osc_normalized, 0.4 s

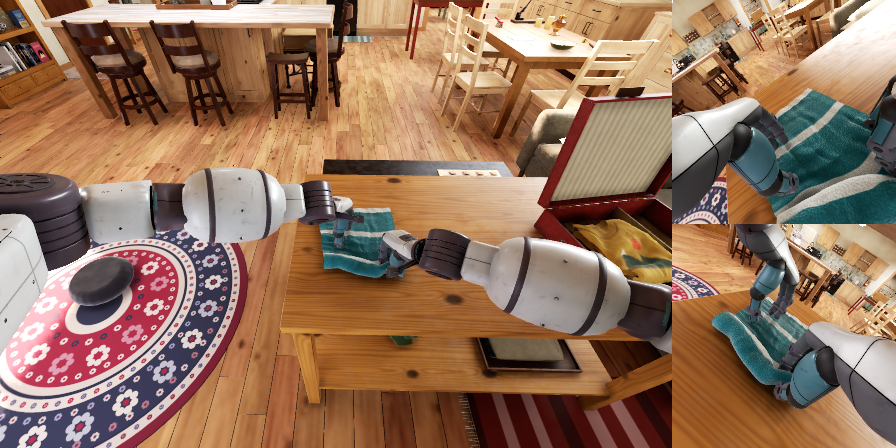R 667 -145 809, 7 9 -99, 97 21 9, 11, tips 22 43 153, 30 74 155, 6 73 154. L 781 -22 822, 1 -9 -100, -97 23 -3, 56, tips 21 -20 153, 30 -96 155, 6 -96 155. Base. Head 0 45. Camera 196 0 1449, 71 0 -71, 0 -100 0

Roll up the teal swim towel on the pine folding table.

[0.067, 0.000, 0.015, 0.008, 0.340, -0.001, 0.86, 0.000, 0.000, 0.000, 0.003, 0.008, 0.002, 0.000, 0.000, 0.000, 0.000, 0.000, 0.000, 0.000, 0.000, 0.000, 0.07, 0.000, 0.000, 0.000, 0.000, 0.000, 0.000, 0.000, 0.000, 0.000, 0.000, 0.000, 0.000, 0.000, 0.000]
